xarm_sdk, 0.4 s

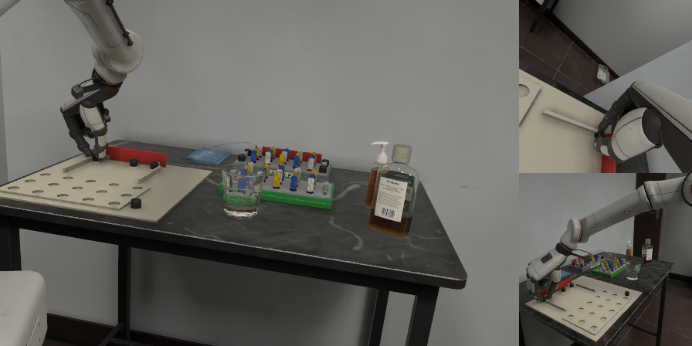R 891 -86 780, 22 -20 -96, 68 74 0, 4, tips 21 48 177, 25 84 179, 6 62 105, -14 57 94, -30 55 85. Base. Camera -288 -203 1078, 93 -24 -27, -22 -97 9
arm.set_servo_cartesian([890.9, -86.4, 780.1, 179.7, 17.2, 137.3])
arm.set_gripper_position(23)
arm.move_thumb(21.2, 48.2, 177.3)
arm.move_index(25.0, 84.3, 179.3)
arm.move_middle(6.4, 62.0, 105.3)
arm.move_ring(-14.0, 57.3, 93.9)
arm.move_little(-30.1, 55.4, 84.7)
base.move(0.0, 0.0, 0.0)

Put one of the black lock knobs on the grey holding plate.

arm.set_servo_cartesian([890.9, -86.3, 788.2, 179.8, 17.2, 137.4])
arm.set_gripper_position(0)
arm.move_thumb(21.2, 52.2, 175.3)
arm.move_index(24.0, 80.3, 177.3)
arm.move_middle(7.4, 62.0, 100.3)
arm.move_ring(-14.0, 57.3, 89.9)
arm.move_little(-29.1, 55.4, 80.7)
